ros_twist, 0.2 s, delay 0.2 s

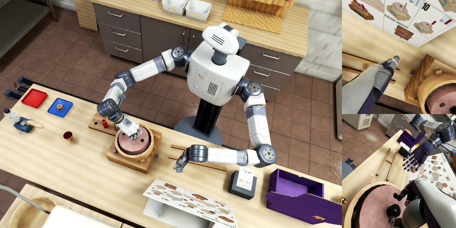R 564 -184 1046, 0 1 -100, -17 99 1, 25, tips 15 17 124, 15 71 125, 6 44 74, -10 40 66, -21 39 59. L 534 35 1038, -16 -89 -42, -8 -42 91, 29, tips 56 -104 74, 27 -144 97, 5 -153 102, -18 -145 97, -39 -123 85. Base. Camera 937 243 2134, -46 -26 -85, -55 83 4

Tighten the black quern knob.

right_twist: {linear: {x: 0.005, y: -0.001, z: -0.048}, angular: {x: -0.02, y: -0.03, z: 0.11}}
right_gripper: {position: 0.021}
right_thumb: {thumb_x: -0.005, thumb_y: -0.024, thumb_z: 0.007}
right_index: {index_x: -0.005, index_y: 0.029, index_z: 0.007}
right_middle: {middle_x: 0.000, middle_y: 0.000, middle_z: 0.000}
right_ring: {ring_x: 0.000, ring_y: 0.000, ring_z: 0.000}
right_little: {little_x: 0.000, little_y: 0.000, little_z: 0.000}
left_twist: {linear: {x: 0.000, y: 0.000, z: 0.000}, angular: {x: 0.00, y: 0.00, z: 0.00}}
left_gripper: {position: 0.029}
left_thumb: {thumb_x: 0.000, thumb_y: 0.000, thumb_z: 0.000}
left_index: {index_x: 0.000, index_y: 0.000, index_z: 0.000}
left_middle: {middle_x: 0.000, middle_y: 0.000, middle_z: 0.000}
left_ring: {ring_x: 0.000, ring_y: 0.000, ring_z: 0.000}
left_little: {little_x: 0.000, little_y: 0.000, little_z: 0.000}
cmd_vel: {linear: {x: 0.000, y: 0.000}, angular: {z: 0.00}}
